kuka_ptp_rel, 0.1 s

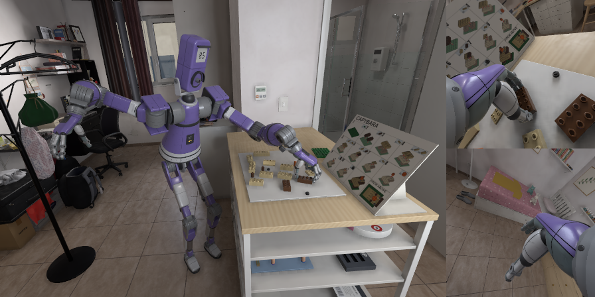R joints 87 142 -53 121 -89 68 -132, 209 -572 266, 0 0 -100, 54 -84 1, 96, tips 15 -12 123, 21 106 124, 4 106 125, -13 107 122. L joints 82 22 -37 67 17 -83 48, 690 237 30, 0 0 -100, -88 -47 0, 58, tips 16 -7 125, 24 -79 125, 7 -79 125, -10 -40 64. Torso joints 436. Base. Camera 1183 -564 553, -76 53 -38, 60 80 -6

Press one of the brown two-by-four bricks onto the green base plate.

L: PTP_REL {A1 0.56, A2 0.51, A3 0.48, A4 1.26, A5 0.36, A6 -1.70, A7 -0.27}
L: GRIP(42.6)
L: SET_index({index_x -0.1, index_y 1.5, index_z -0.6})
L: SET_middle({middle_x 0.2, middle_y 1.5, middle_z -0.5})
L: SET_ring({ring_x 0.0, ring_y 0.0, ring_z -1.3})
